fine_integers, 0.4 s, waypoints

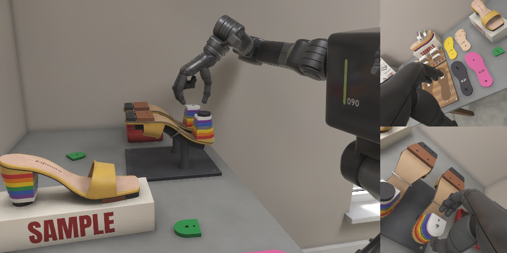R 390 -336 170, 0 0 -100, 99 -11 1, 50, tips 15 14 124, 24 79 125, 6 79 125, -10 40 66, -21 39 59. L 325 265 315, 0 0 -100, -100 0 0, 96, tips 15 12 123, 21 -106 124, 4 -106 125, -13 -107 122, -28 -104 102. Base. Camera 708 535 343, -32 -91 -27, -94 33 1
38990,-33588,16969,23361,20906,3,4956,1519,1434,12443,2396,7895,12516,626,7887,12546,-974,4018,6582,-2143,3944,5950,32490,26456,31530,22211,-22199,-23,9600,1506,1200,12308,2108,-10566,12423,400,-10620,12530,-1252,-10689,12155,-2813,-10438,10222,0,0,0

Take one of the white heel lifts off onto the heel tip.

38973,-33589,15481,23393,20902,26,3521,1524,2128,12444,2396,7209,12516,625,7039,12544,-979,3937,6477,-2105,3944,5931,32472,26454,31541,22207,-22199,-28,9600,1507,1199,12309,2108,-10565,12424,400,-10619,12530,-1252,-10689,12154,-2813,-10438,10222,-18,17,1
